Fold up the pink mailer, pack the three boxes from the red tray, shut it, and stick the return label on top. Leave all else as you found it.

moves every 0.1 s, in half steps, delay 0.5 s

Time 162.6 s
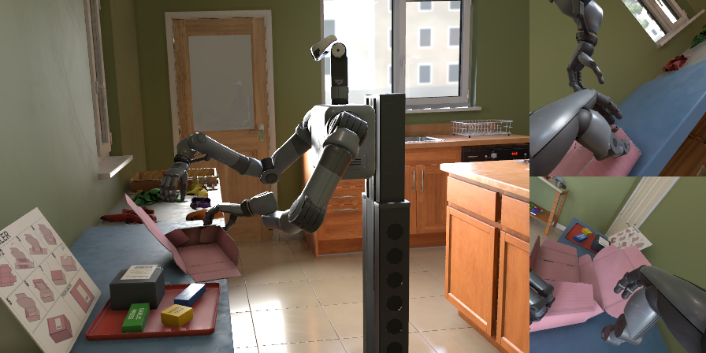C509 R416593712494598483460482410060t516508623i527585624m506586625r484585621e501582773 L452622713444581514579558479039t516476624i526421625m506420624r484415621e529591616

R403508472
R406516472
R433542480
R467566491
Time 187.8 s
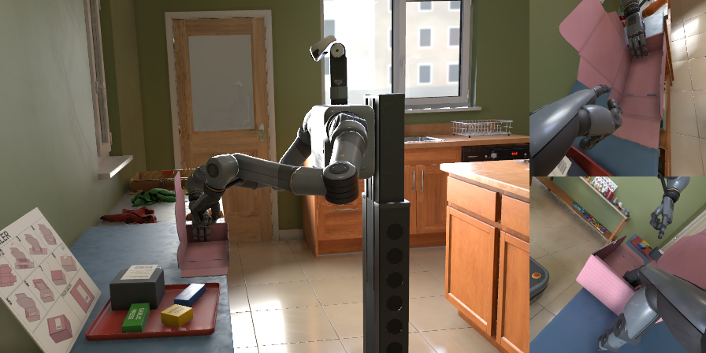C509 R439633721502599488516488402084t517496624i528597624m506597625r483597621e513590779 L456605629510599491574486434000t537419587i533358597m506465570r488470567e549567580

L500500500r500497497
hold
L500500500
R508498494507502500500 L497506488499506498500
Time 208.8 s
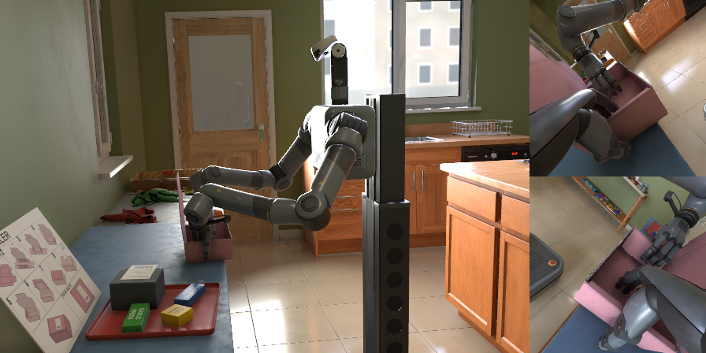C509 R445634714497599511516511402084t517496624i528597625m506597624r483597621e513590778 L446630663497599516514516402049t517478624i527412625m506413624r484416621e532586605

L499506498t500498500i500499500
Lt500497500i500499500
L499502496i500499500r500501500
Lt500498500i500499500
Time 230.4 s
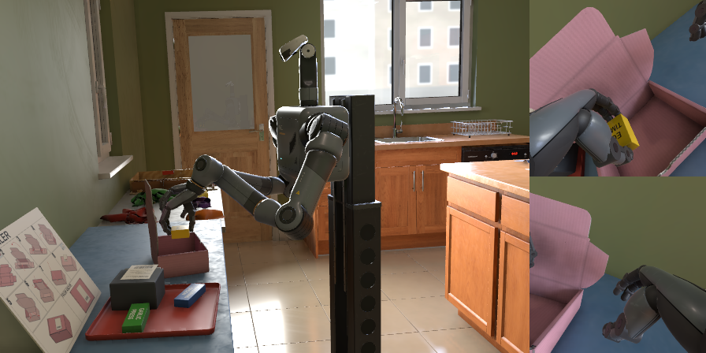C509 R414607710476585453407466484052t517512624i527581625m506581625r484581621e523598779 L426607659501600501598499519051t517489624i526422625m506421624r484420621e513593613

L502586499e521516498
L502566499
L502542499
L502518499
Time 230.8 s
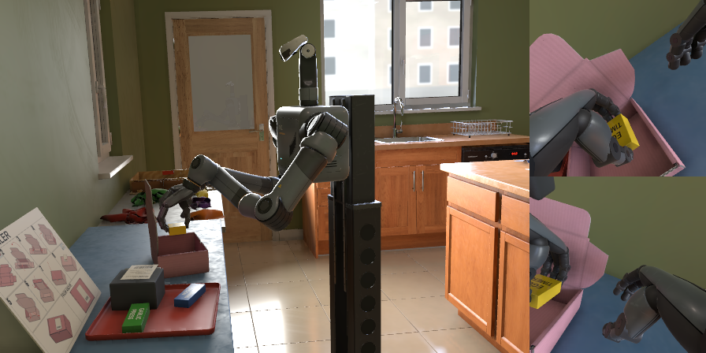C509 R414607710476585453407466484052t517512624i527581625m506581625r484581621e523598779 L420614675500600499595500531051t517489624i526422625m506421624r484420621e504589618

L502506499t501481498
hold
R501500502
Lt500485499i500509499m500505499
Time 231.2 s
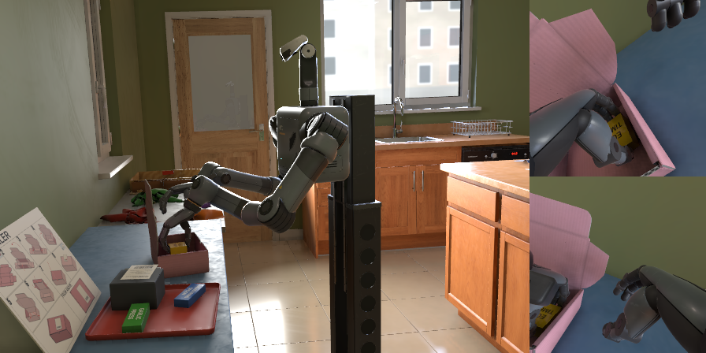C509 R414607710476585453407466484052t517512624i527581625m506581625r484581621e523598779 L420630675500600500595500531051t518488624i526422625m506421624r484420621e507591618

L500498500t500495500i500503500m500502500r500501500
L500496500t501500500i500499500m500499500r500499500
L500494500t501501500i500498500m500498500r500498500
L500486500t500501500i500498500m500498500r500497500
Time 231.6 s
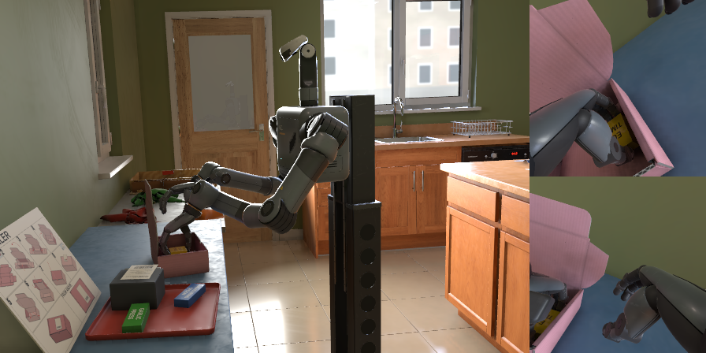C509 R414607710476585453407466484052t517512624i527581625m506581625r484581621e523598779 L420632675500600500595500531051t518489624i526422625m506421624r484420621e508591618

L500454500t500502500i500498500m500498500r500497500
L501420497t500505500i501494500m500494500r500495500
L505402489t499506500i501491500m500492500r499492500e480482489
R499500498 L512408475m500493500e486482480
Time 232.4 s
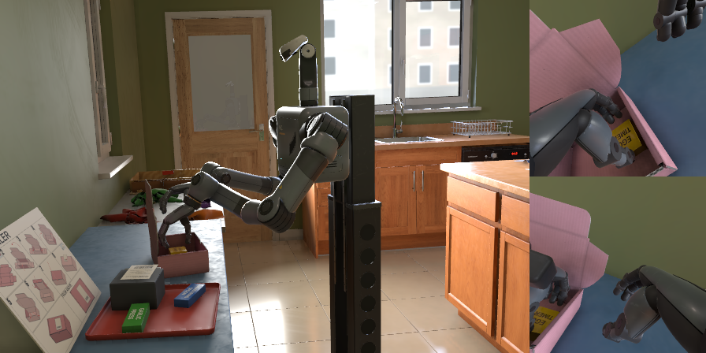C509 R414607710476585453407466484052t517512624i527581625m506581625r484581621e523598779 L420619675499600501595500531062t518494624i527415625m506415625r484415621e505589617

L534502397500504500500e570492428
L529502398t500499500e568484432
L523500395499502498500
L518500396
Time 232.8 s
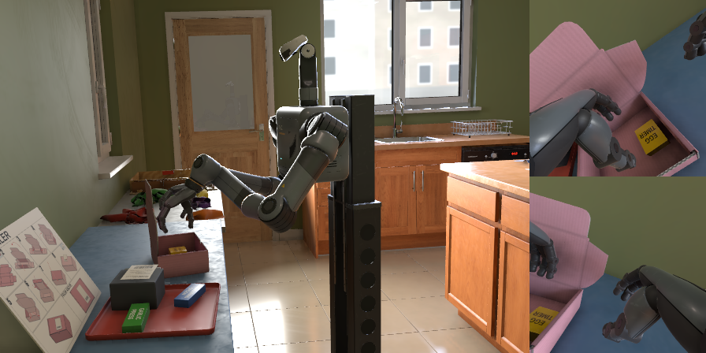C509 R414607710476585453407466484052t517512624i527581625m506581625r484581621e523598779 L426608662500600500596500529070t517497624i527410625m506410625r484410621e513589605

L516498395500502500500
R501500502 L512498393500502500500
L504498393500502500500
L499498392500504500500
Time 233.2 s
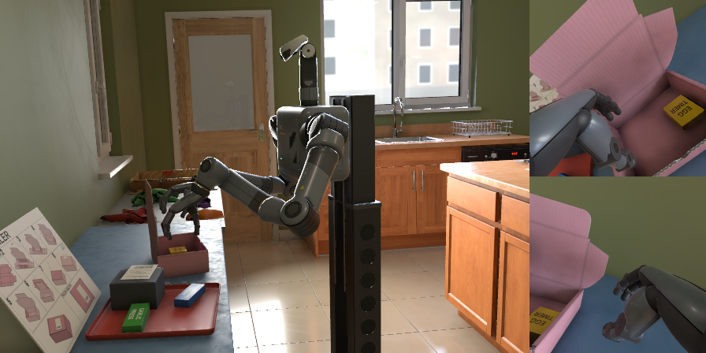C509 R414607710476585453407466484052t517512624i527581625m506581625r484581621e523597779 L433608639499600500596501527070t517497624i527410625m506410625r484410621e528587591

L492500392e531464467
R499500498 L486500391500504500500
L479500391498504501500
L473500393498506501500
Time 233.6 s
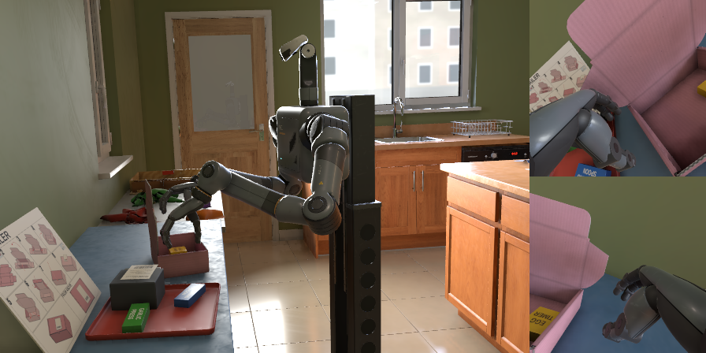C509 R414607710476585453407466484052t517512624i527581625m506581625r484581621e523597779 L436608616499600500597501525070t517496624i527410625m506410625r484410621e541581582

L468500396500506500500
L465498398500506500500
L465498398498508501500
L466498397498508501500
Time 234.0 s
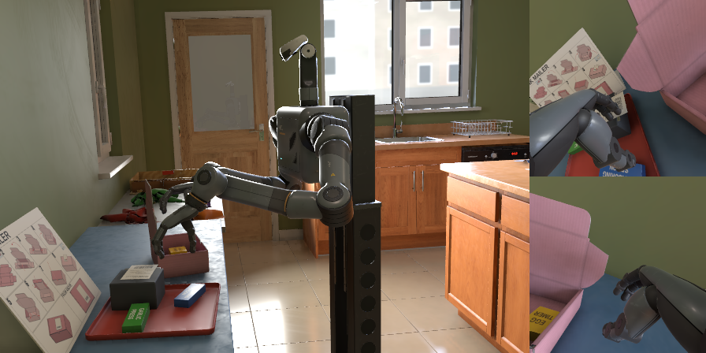C509 R414606710476585453407466484052t517512624i527581625m506581625r484581621e523598779 L433608589500600500598500521070t517496624i527410625m506410625r484410621e545574576

L468500400500508500500
L469506408500510500500
L474530430
L486556454498504501500
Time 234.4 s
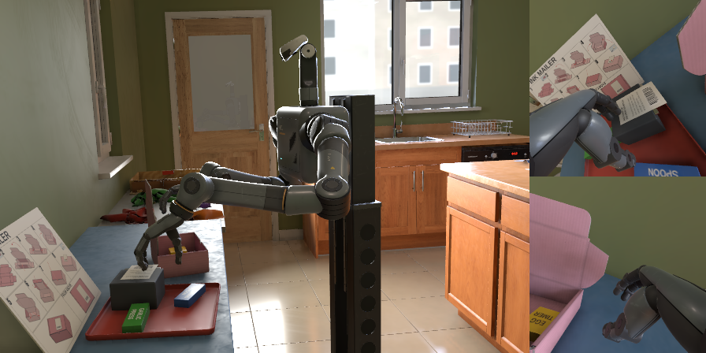C509 R414607710476585453407466484052t517512624i527581625m506581625r484581621e523598779 L426608570500600500599500516070t517496624i527410625m506410625r484410621e539569573

L494572480
L499570496
L503546501
hold
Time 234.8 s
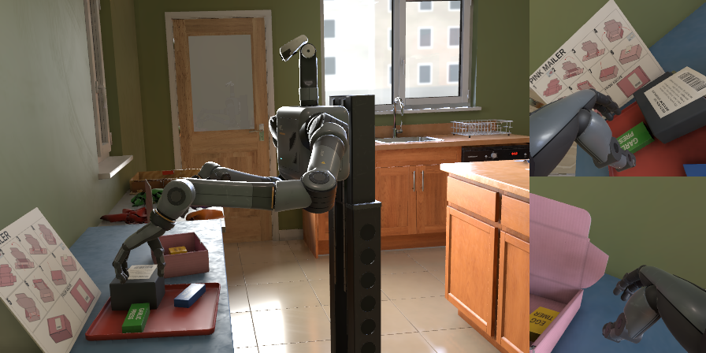C509 R414607710476585453407466484052t517512624i527581625m506581625r484581621e523598779 L419609549500600500600500509070t517496624i527410625m506410625r484410621e529565574

hold
hold
hold
hold
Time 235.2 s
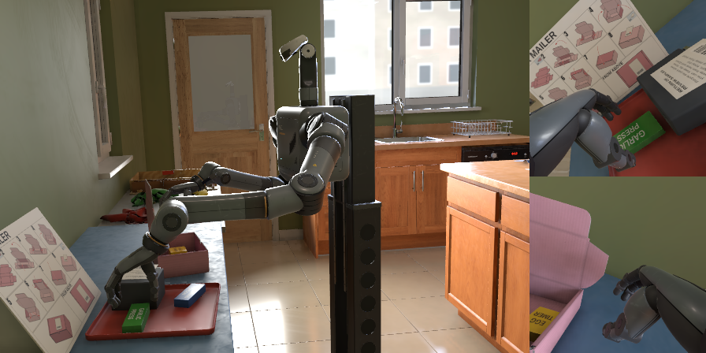C509 R414607710476585453407466484052t517512624i527581625m506581625r484581621e523598779 L418623545500600500600500508070t517496624i527410625m506410625r484410621e526569577

L498502501
L498506501
L500510500500498500500
R501500502 L498512501
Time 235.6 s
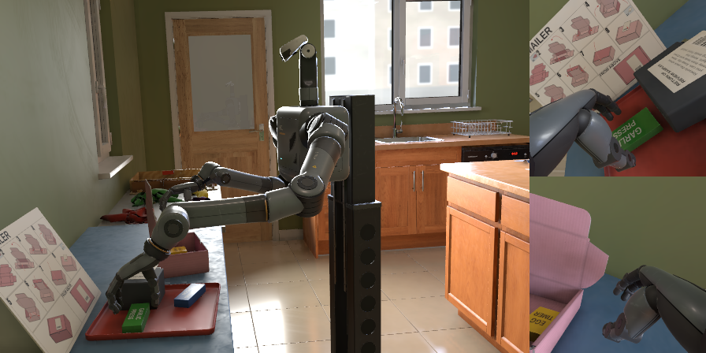C509 R414607710476585453407466484052t517512624i527581625m506581625r484581621e523598779 L418624545500600500600500508070t517496624i527410625m506410625r484410621e526569577

R500500500 L500512500500498500500
L500510500
L500510500500498500500
L498510501
L500510500500498500500
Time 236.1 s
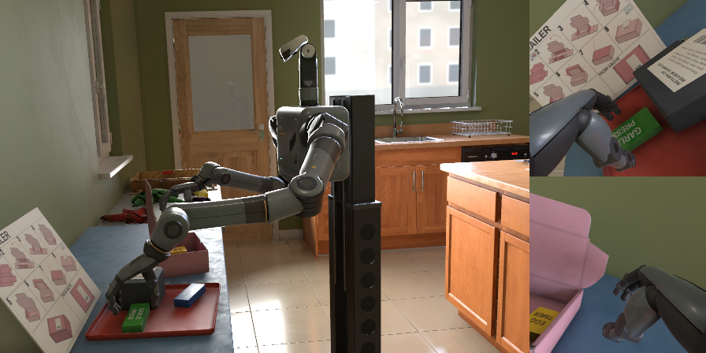C509 R414607710476585453407466484052t517512624i527581625m506581625r484581621e523598779 L418625545500600500600500509070t517496624i527410625m506410625r484410621e525570577

L500510500500498500500
L500512500500498500500
L500510500500498500500
L500510500
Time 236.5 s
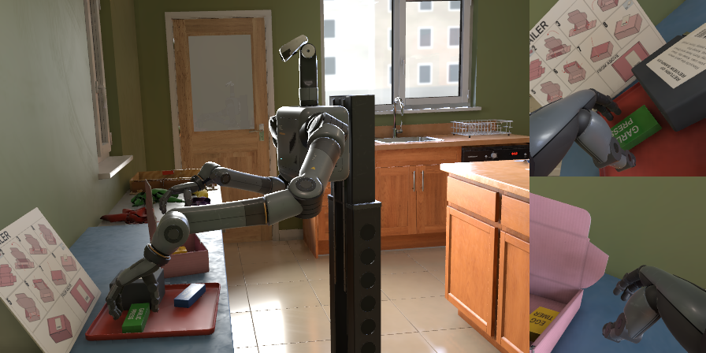C509 R414607710476585453407466484052t517512624i527581625m506581625r484581621e523598779 L418628545500600500599500510070t517496624i527410625m506410625r484410621e525570578

L500510500
L500508500
hold
hold
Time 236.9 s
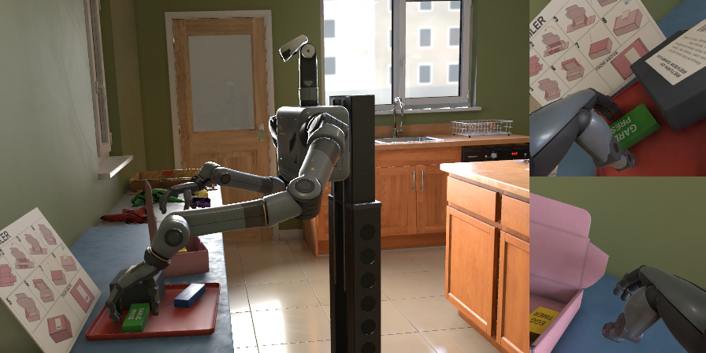C509 R414607710476585453407466484052t517512624i527581625m506581625r484581621e523598779 L418630545500600500599500512070t517496624i527410625m506410625r484410621e525571579

hold
hold
Lt500498500i500501500m500503500r500502500
Lt500493500i499507500m500508500r501508500
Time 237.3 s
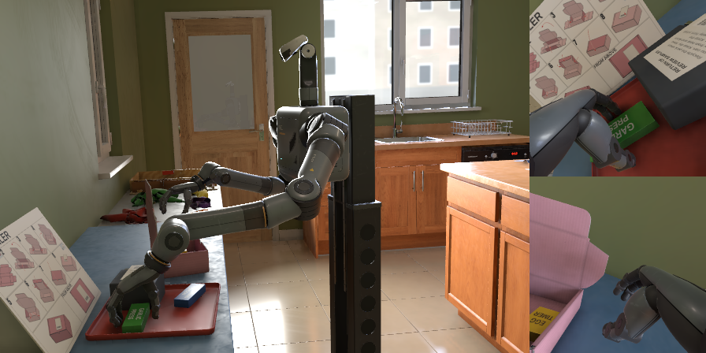C509 R414607710476585453407466484052t517512624i527581625m506581625r484581621e523598779 L418632545500600500599500512070t517496624i527410625m506410625r484410621e524572579

Lt500489500i499510500m500512500r501512500
Lt500489500i499510500m500512500r501512500
Lt500490500i499511500m500512500r501512500
Lt500491500i499512500m500505500r500505500
Lt500503500i499506500m500500499
Lt500499499i500502499m500502499r500501499
Lt501491498i500505498m500504499r500502499
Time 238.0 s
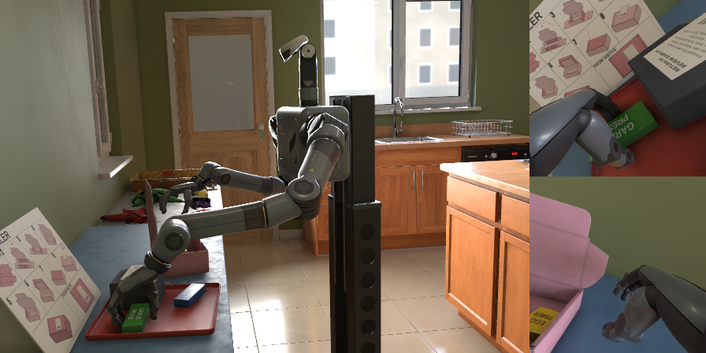C509 R414607710476585453407466484052t517512624i527581625m506581625r484581621e523598779 L418632545500600500599500512053t517488624i527418625m506420625r484419621e524572579

Lt501482497i499508498m500506499r500503499
Lt501481497i499509498r500502500
Lt501481497i499510498m500506499
Lm500507499r500502500
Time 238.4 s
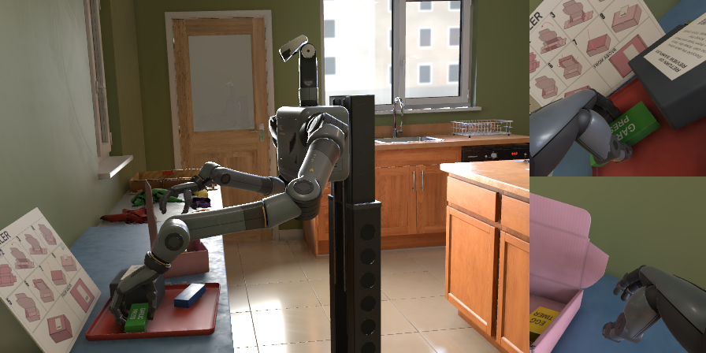C509 R414607710476585453407466484052t517512624i527581625m506581625r484581621e523598779 L418632545500600500599500512043t517486624i526427625m506426624r485426621e524572579

Lr500503500
hold
hold
hold
hold
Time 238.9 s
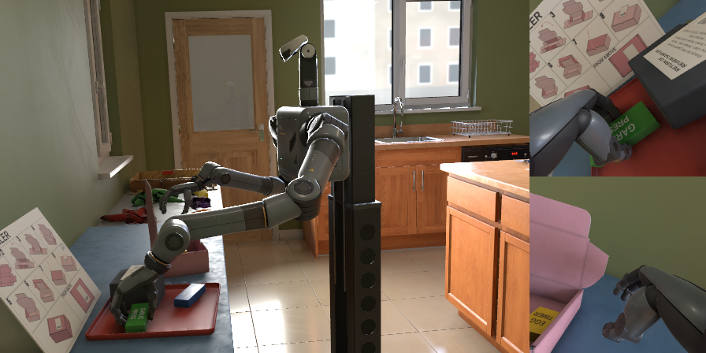C509 R414607710476585453407466484052t517512624i527581625m506581625r484581621e523598779 L418632545500600500599500512040t517484624i526428624m506427625r485427621e524572579

L499498503
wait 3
L500456500
L504412502500502500500
L518398512503510501500
L534412528506520501500
L539436553506530501500e548476475
L539460578506534498500r500503499
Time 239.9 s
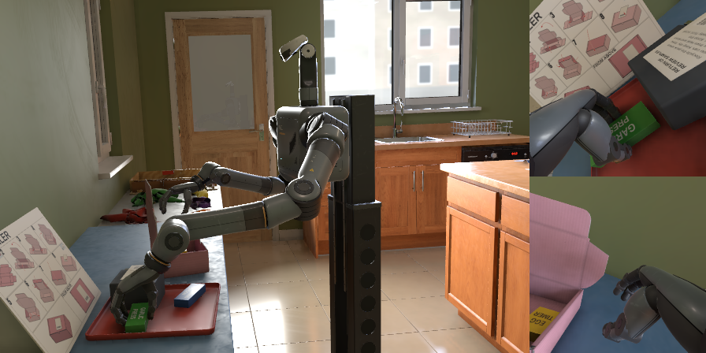C509 R414607710476585453407466484052t517512624i527581625m506581625r484581621e523598779 L418631545500600500599500512040t517484624i526428624m506427625r485427621e525571578

L534478593506534498500
R501500502 L529484599506536498500
L527488603505536497500
L528490602505534497500
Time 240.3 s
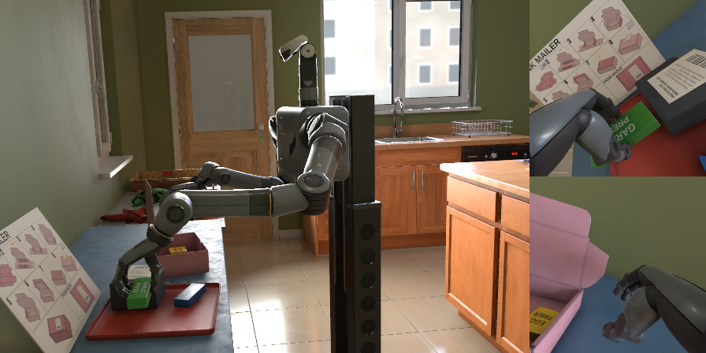C509 R414607710476585453407466484052t517512624i527581625m506581625r484581621e523598779 L422612549499600501600501502040t517484624i526428624m506427625r485427621e534565572

L528492602504534499500
L527492603504536499500
R500500500 L524490602503536501500
L524490602501534502500
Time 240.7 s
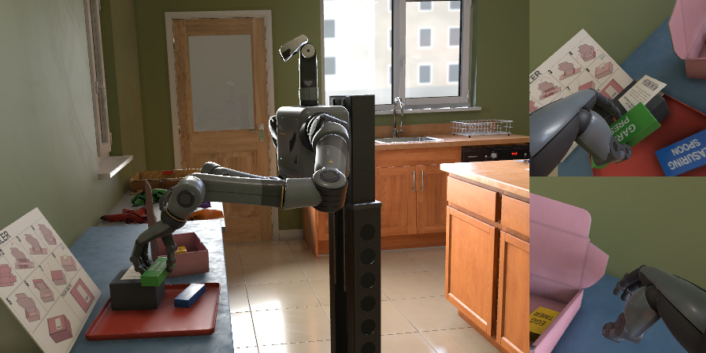C509 R414607710477585453407466484052t517512624i527581625m506581625r484581621e523597779 L429607569501600504597500476040t517484624i526428624m506428625r485428621e541565571

L522492603501534502500
L519492603501536502500
L512492603499536503500
L502494603499536503500
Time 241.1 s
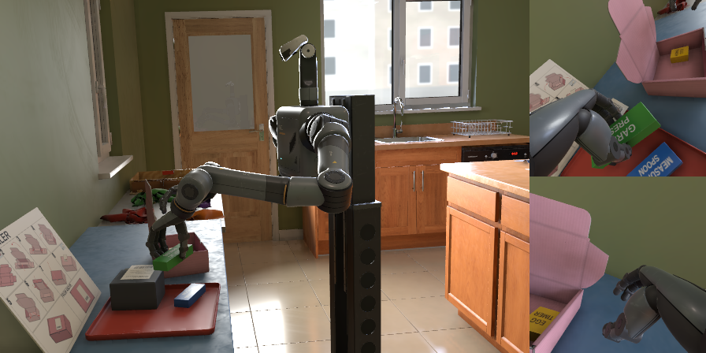C509 R414606710476585453407466484052t517512624i527581625m506581625r484581621e523597779 L435605591503600506588500452040t517484624i526428624m506428625r485428621e543566572

L488498600499536503500
L476500599498536504500
L462504596498536504500
L453510590497534502500
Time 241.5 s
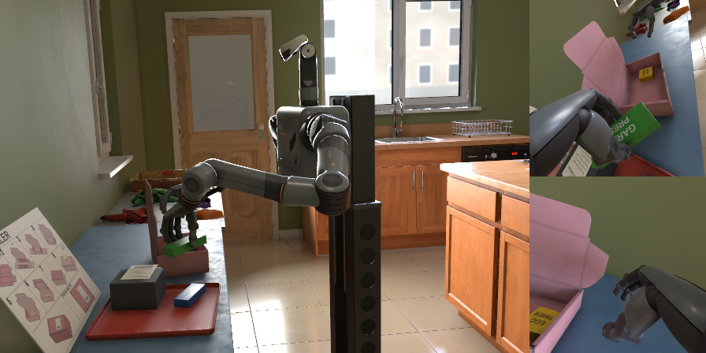C509 R414607710476585453407466484052t517512624i527581625m506581625r484581621e523597779 L440604613502600505572501431040t517484624i526428624m506428625r485428621e540568573

L452524579497530502500
L459540564499524503500
L477562537499514503500
L492578513
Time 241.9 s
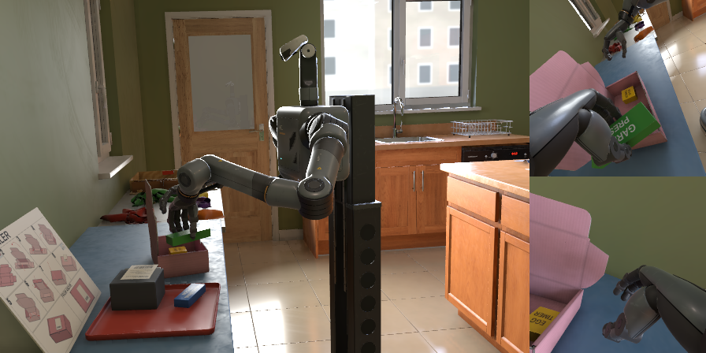C509 R414607710476585453407466484052t517512624i527581625m506581625r484581621e523597779 L436604634501600502551501414040t517484624i526428624m506428625r485428621e525572579

L501584502
L502578499500500500500t503481497m500507498
L502558499
L500536500
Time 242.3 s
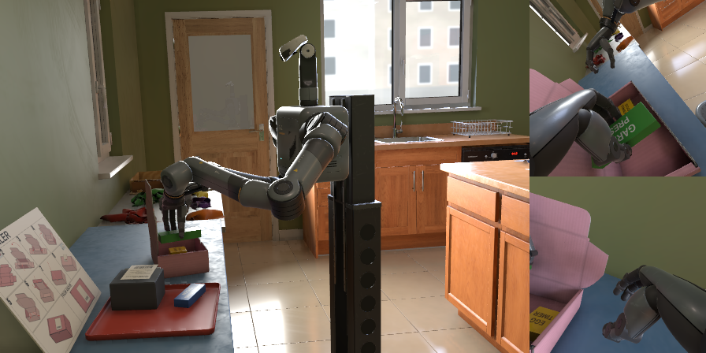C509 R414607710476585453407466484052t517512624i527581625m506581625r484581621e523597779 L427611650500600500532500405040t517484624i526428624m506428625r485428621e511574589

L500518500
L501504502
hold
Lt500480497
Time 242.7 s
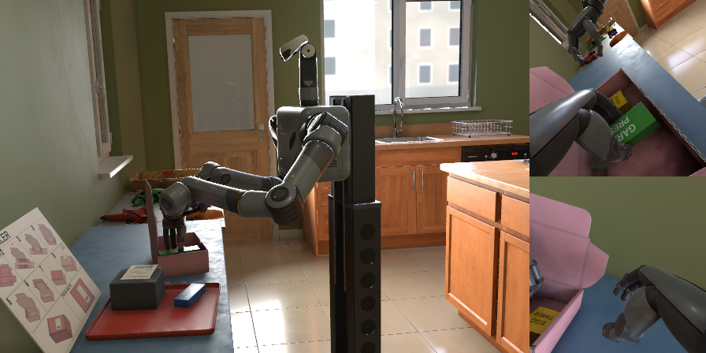C509 R414607710476585453407466484052t517512624i527581625m506581625r484581621e523597779 L426628651500600500531500405040t517484624i526428624m506428625r485428621e512579592

Lt500485498i500507499m500505498r500501500
L500498500t500495500i500502500m500502500
L500496500t501500500i500499500m500499500r500499500
L500494500t500501500i500499500m500499500
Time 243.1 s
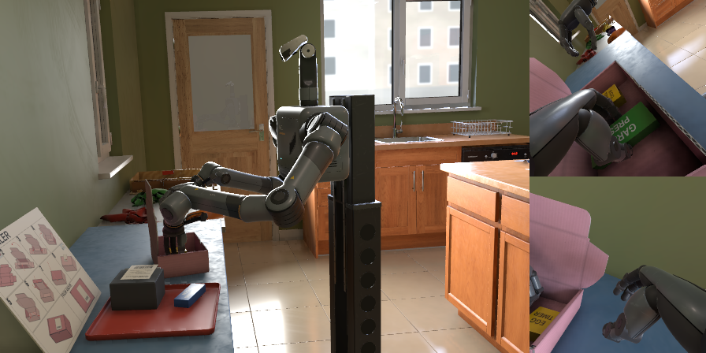C509 R414607710476585453407466484052t517512624i527581625m506581625r484581621e523597779 L426632651500600500531500405040t518484624i526428624m506428625r485428621e513580593

L500486500t500501500i500498500m500498500r500498500
L500456500t500502500i500498500m500498500r500497500
L502426499t500505500i501494500m500493500r499492500
L503410493500498500500t500509500i501489500m500488500r499487500
L505410487500494500500t499513500i501485500m500484500r499484500
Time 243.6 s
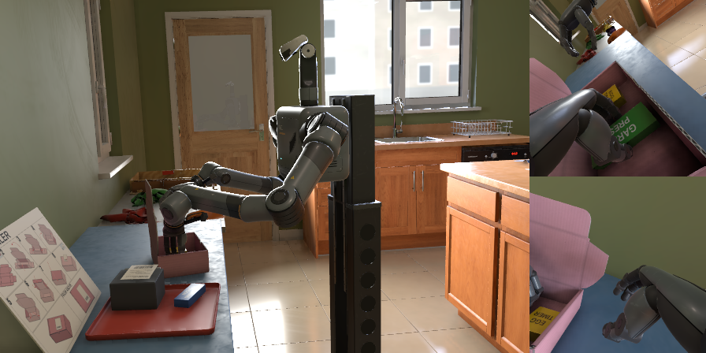C509 R414607710476585453407466484052t517512624i527581625m506581625r484581621e523597779 L426631651500600500531500405043t518486624i526426625m506427625r485428621e513580592

L516438463500484500500i501488500m500487500r499487500
L529470436502472499500t499505500
L535494420502466499500i500497500
L535504416500466500500
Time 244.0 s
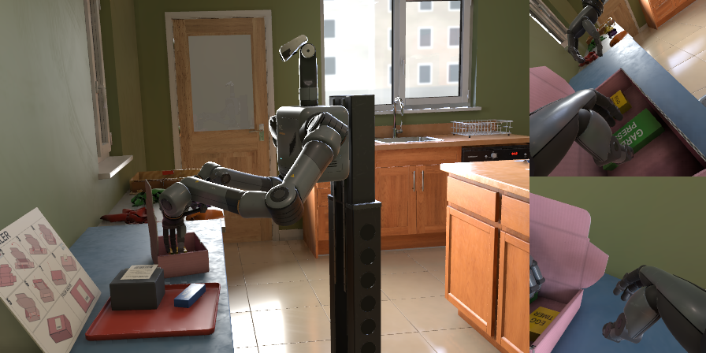C509 R414607710476585453407466484052t517512624i527581625m506581625r484581621e523597779 L426620651500600500531500405051t518489624i526422625m506422625r485422621e512576589

L532508415499466498500
L532508415499466498500
L529508415500466500500
L525510413500466500500
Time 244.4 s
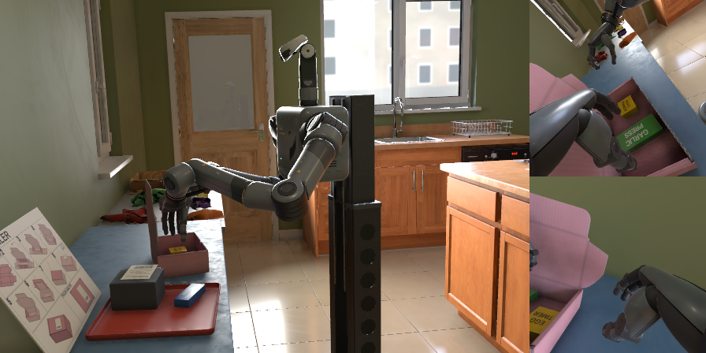C509 R414607710477585453407466484052t517512624i527581625m506581625r484581621e523597779 L431609641499600500545500411077t517500624i528408625m506407625r483407621e522573581

L521512410499464498500
L518514410499464498500
L517514411500466500500
L516514409500466500500
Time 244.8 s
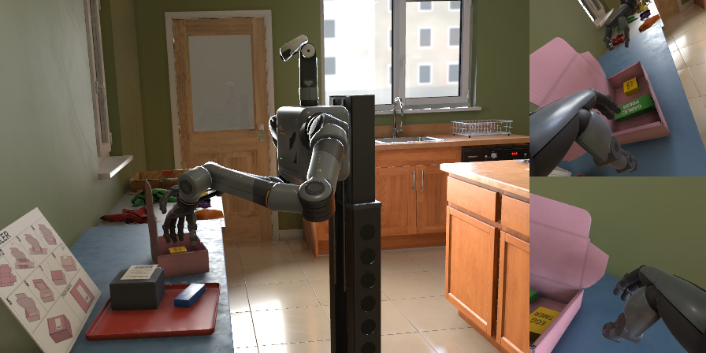C509 R414607710477585453407466484052t517512624i527581625m506581625r484581621e523597779 L438610623500600500567500426077t517500624i528407625m506407625r483406621e539572575

L516518409500466500500
L513524413497468499500
L509542438497476499500
L505554465500486500500
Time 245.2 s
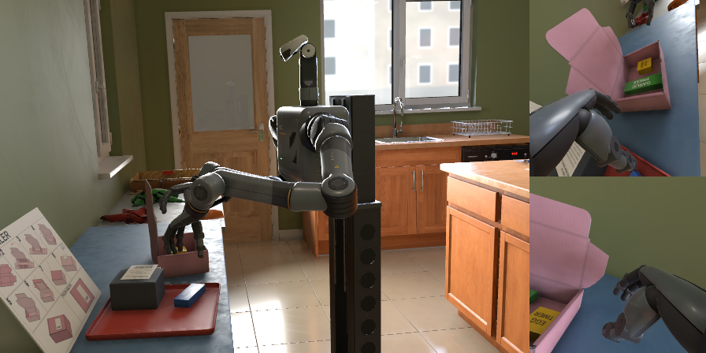C509 R414607710476585453407466484052t517512624i527581625m506581625r484581621e523597779 L442613603500600500584500446077t517500624i528407625m506407625r483406621e551569573

L503538486500494500500
L501514494
hold
hold
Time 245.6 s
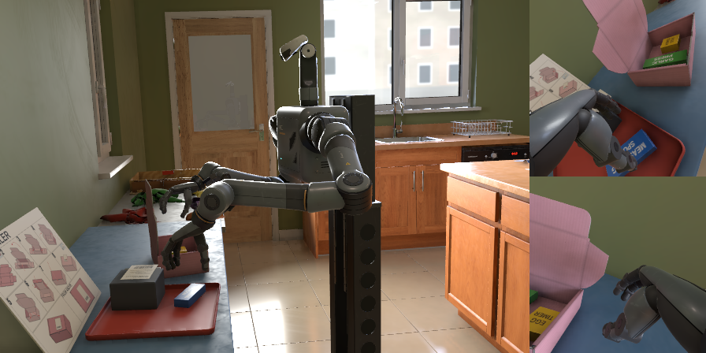C509 R414606710476585453407466484052t517512624i527581625m506581625r484581621e523597779 L445617584500600500595500468077t517500624i528407625m506407625r483406621e557568573

L500516500i500502500m500502500r500503500
L500534500t500494500i499507500m500508500r501509500
L500540500t500491500i499511500m500512500r501512500
L500536500t500491500i499511500m500512500r501512500
